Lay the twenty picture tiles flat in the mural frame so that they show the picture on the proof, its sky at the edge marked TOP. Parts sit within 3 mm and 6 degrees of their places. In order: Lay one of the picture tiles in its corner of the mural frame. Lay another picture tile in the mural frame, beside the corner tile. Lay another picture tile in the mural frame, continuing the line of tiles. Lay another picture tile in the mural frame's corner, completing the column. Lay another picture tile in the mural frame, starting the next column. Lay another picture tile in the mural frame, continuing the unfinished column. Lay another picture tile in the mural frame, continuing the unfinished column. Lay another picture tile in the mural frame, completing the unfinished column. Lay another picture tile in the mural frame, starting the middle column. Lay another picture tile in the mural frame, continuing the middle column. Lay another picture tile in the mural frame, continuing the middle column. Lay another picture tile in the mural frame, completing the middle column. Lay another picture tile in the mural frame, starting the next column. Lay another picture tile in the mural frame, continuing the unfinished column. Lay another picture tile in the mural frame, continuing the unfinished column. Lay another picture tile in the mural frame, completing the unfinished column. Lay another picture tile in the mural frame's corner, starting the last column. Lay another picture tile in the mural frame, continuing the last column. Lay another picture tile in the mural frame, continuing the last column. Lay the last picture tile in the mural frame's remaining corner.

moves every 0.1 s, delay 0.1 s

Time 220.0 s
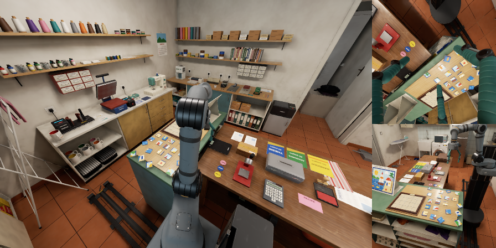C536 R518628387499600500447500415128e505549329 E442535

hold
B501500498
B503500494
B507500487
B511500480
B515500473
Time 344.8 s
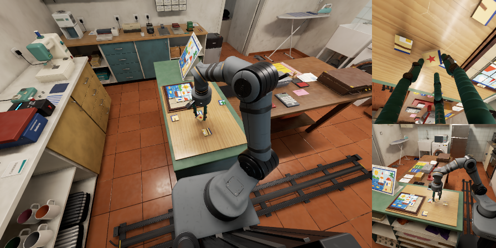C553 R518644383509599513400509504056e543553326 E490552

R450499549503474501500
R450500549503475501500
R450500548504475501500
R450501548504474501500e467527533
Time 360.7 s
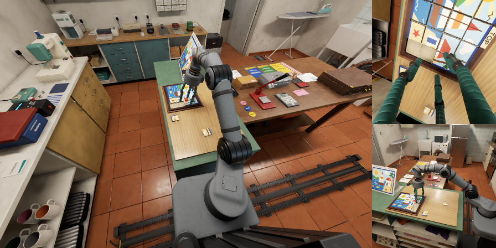C553 R500645410479597493514510599070e534567357 E490552

R527496447502462497500
R530498442501458496500
R530500441499457496500e517480464
R530502441497457497500
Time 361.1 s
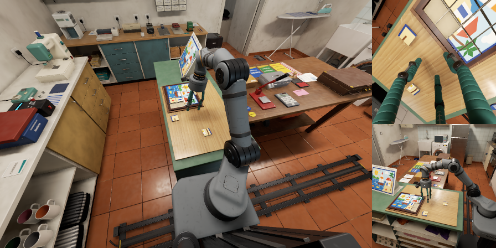C553 R512644388489599488459506591070e542555340 E490552

R531504441496457498500
R530505441495457499500
R526506447494462499500
R523508455493467500500
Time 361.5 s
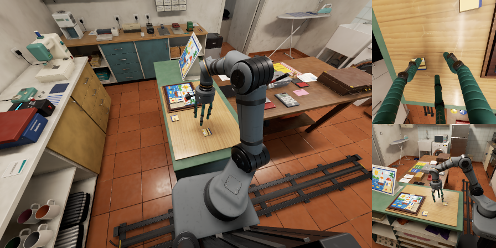C553 R525646363501598482413510549070e548548326 E490552

R517511468494476500500
R510512480496486500500
R504508491498494500500
hold
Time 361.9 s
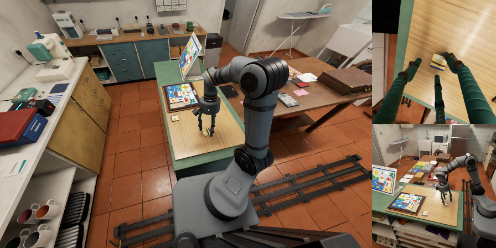C553 R532650351507597478403511519070e550547322 E490552

hold
hold
R500506500
R500511500
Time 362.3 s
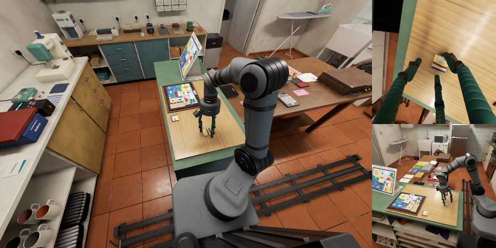C553 R532650351507597477402512519070e550548323 E490552

R500510500
R500506500500500500481
R500503500
hold
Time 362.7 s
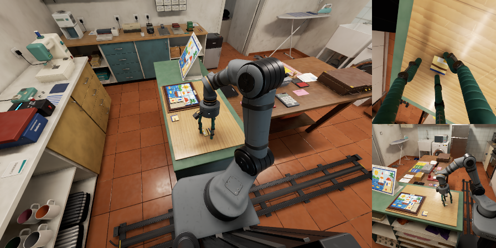C553 R532654351507597477403512519066e549549324 E490552

hold
hold
hold
R500499500
R500493500
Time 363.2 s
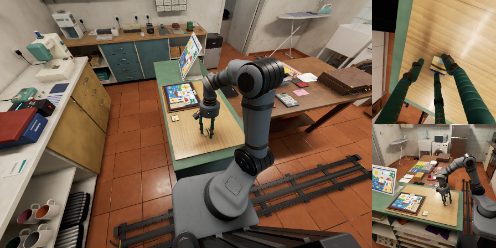C553 R532654351507597477403512519056e549549324 E490552

R499486501500501500500
R495484505500505500500
R489486513501511499500
R478490526503521499500
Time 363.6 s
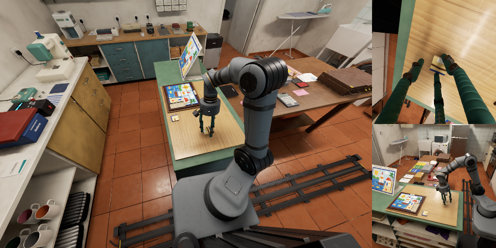C553 R530649352506597477404512524056e549548324 E490552

R468492539504531499500
R462493548504537500500
R459495552504540500500
R458496554504542501500e481519531
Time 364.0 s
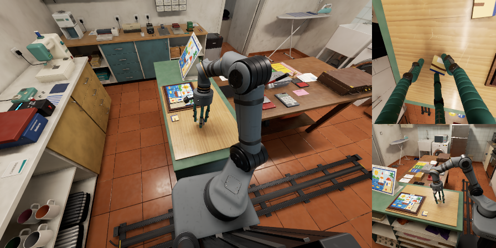C553 R516645369497598480426511566056e541552335 E490552

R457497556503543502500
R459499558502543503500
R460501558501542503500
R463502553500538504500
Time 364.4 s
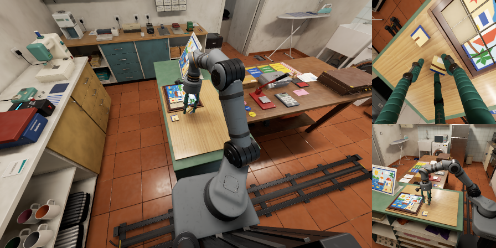C553 R498644393486598487480510597056e531563351 E490552

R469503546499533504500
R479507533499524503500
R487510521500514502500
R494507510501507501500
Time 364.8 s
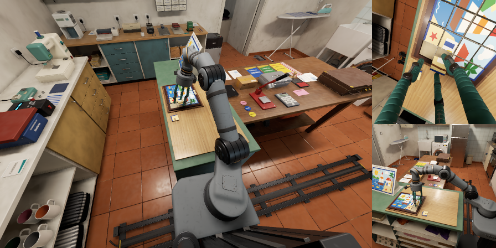C553 R486647410477597491522514597058e524573361 E490552

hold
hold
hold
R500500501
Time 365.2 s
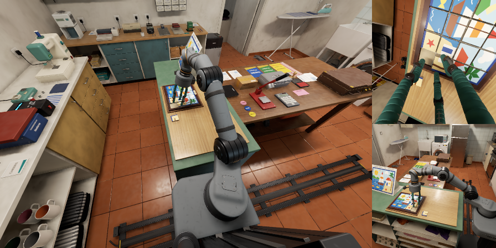C553 R485648412476597493526513596051e524573361 E490552

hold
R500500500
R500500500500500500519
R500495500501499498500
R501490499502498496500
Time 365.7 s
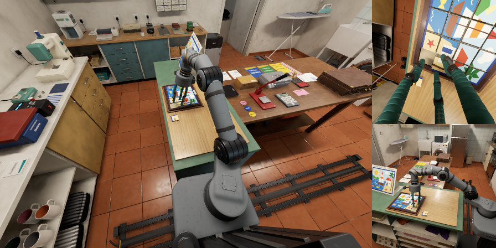C553 R485647412477597493526513596053e523572361 E490552

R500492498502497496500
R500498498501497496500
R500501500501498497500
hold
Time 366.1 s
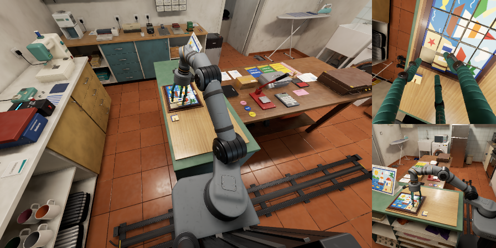C553 R485645411483598495522509597070e521571360 E490552

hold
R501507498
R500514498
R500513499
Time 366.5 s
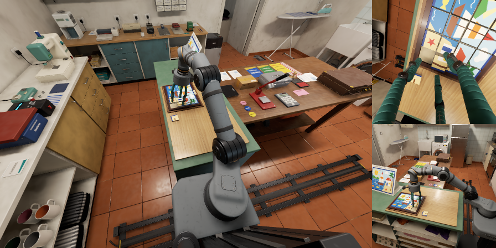C553 R486647411483598495522508597070e521571360 E490552

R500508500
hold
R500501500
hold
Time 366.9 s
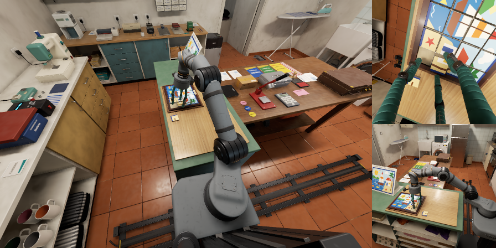C553 R486650411483598495522508597070e521572360 E490552

R500500500500500500481
hold
hold
hold
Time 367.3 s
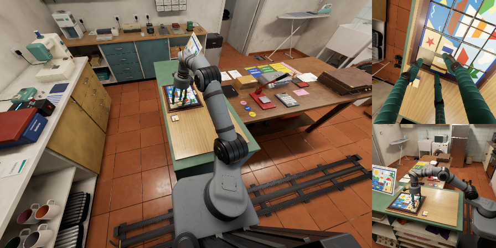C553 R486650411483598495522509597055e521572360 E490552

hold
hold
R500496500
R500489500
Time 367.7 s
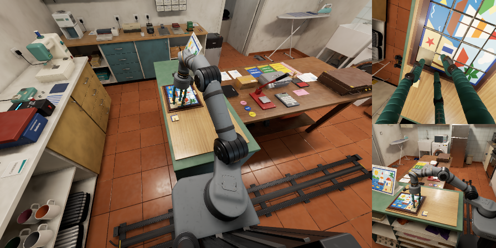C553 R486650411483598495522509597051e521572360 E490552

R500487500
R499491501499502500500
R498498502499503500500
R499506503499503500500
